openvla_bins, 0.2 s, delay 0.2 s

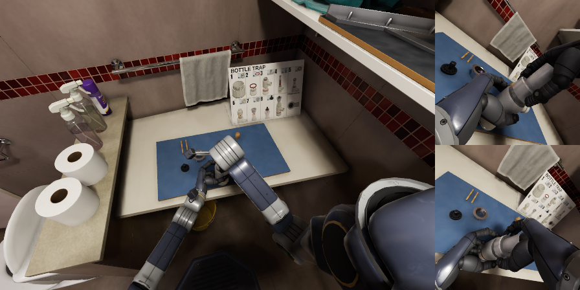R 17 65 664, 4 64 77, 1 -77 64, 55, tips 16 12 125, 24 81 126, 5 81 125, -10 43 56, -22 42 51. L 19 98 714, 87 -29 40, 48 69 -54, 51, tips 15 -10 124, 24 -75 125, 6 -76 125, -10 -43 56, -22 -42 51. Base. Head -14 52. Camera 1520, 0 -61 -79

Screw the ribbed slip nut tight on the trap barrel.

128 128 128 129 78 63 156 128 129 128 127 128 128 128 127 128 128 128 128 129 127 130 128 128 128 128 128 128 95 128 128 128 128 128 128 128 128 128 128 128 128 128 128 128 128 128 128 128 128
